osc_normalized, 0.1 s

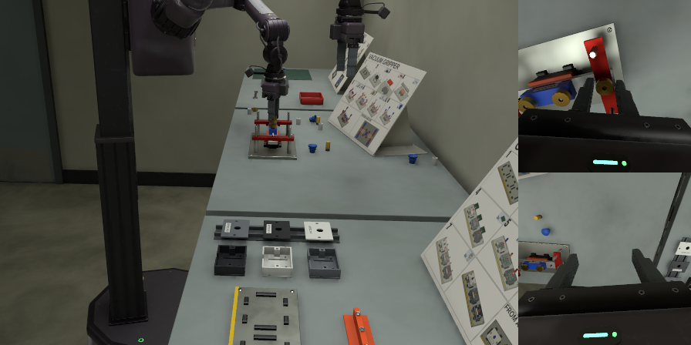R 494 -351 1155, 0 0 -100, -10 -100 0, 79. L 412 41 929, 0 0 -100, 56 83 0, 31. Base. Camera -57 -1633 1390, 23 91 -36, 97 -24 2

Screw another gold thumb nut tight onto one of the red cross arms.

[0.000, 0.000, 0.000, 0.000, 0.000, 0.000, -0.44, 0.000, 0.004, -0.002, -0.004, -0.004, 0.104, 1.00, 0.000, 0.000, 0.000]
